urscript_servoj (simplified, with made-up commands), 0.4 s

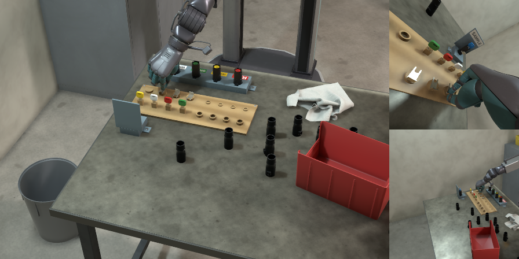R joints 6 74 215 -30 -44 25, 807 -141 24, -9 -25 -97, 94 -34 0, 0, tips 15 38 124, 19 51 120, 6 37 87, -9 31 78, -19 32 71. Torso joints 676. Base. Camera 2237 465 1192, -71 -25 -66, -31 95 -3
servoj([0.1011, 1.3001, 0.215, -0.5265, -0.7711, 0.4427])
rq_move(255)
set_thumb([0.015, 0.038, 0.124])
set_index([0.019, 0.051, 0.120])
set_middle([0.006, 0.037, 0.087])
set_ring([-0.009, 0.031, 0.078])
set_little([-0.019, 0.032, 0.071])
set_torso([0.676])
set_base([0.000, 0.000, 0.0000])

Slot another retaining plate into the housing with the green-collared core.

servoj([0.1013, 1.2957, 0.215, -0.5287, -0.7669, 0.4455])
set_thumb([0.015, 0.044, 0.122])
set_index([0.019, 0.050, 0.119])
set_little([-0.018, 0.033, 0.071])
